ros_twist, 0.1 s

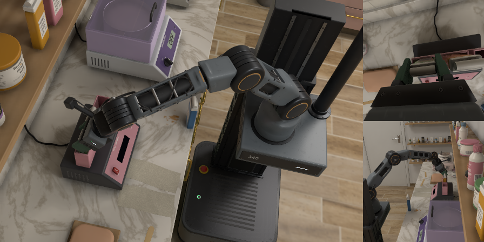R 374 -573 1078, 0 -56 -83, -100 0 1, 50. Camera 961 -301 2097, -58 -1 -82, -18 98 12

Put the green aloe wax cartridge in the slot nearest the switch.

twist: {linear: {x: 0.000, y: -0.001, z: -0.010}, angular: {x: 0.02, y: 0.03, z: 0.00}}
gripper: {position: 0.065}
